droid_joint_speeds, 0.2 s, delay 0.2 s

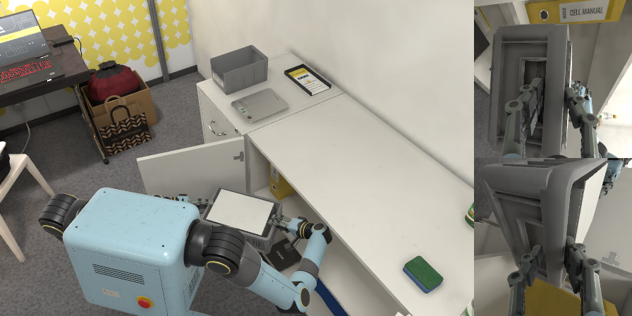R joints 13 32 75 98 -73 -12, 498 -297 616, 36 83 -44, 0 47 88, 30. L joints 17 -5 72 77 -67 -11, 523 -13 617, 34 -92 -18, -2 -20 98, 30. Torso joints 274. Camera -481 -465 1987, 67 22 -71, 26 -96 -4

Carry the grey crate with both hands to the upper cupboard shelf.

[0.52, 0.01, -0.91, -0.09, -0.30, -0.40, 1.00, 0.42, -0.19, -0.77, 0.04, 0.22, -0.35, 1.00, 0.000]
